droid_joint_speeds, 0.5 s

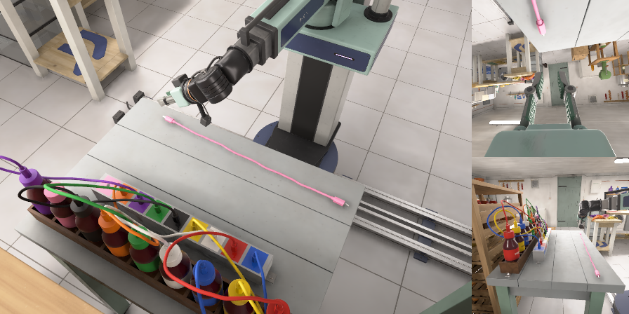R joints 10 81 24 23 -53 -81 -82, 527 -269 924, -7 -79 -61, 99 -13 5, 27. Torso joints 649. Base. Camera 1108 287 1666, -52 -29 -80, -48 88 -1

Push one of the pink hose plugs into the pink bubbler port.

[0.01, -0.20, 0.008, 0.008, -0.08, 0.12, 0.11, 0.72, 0.000, 0.000, 0.000, 0.000]
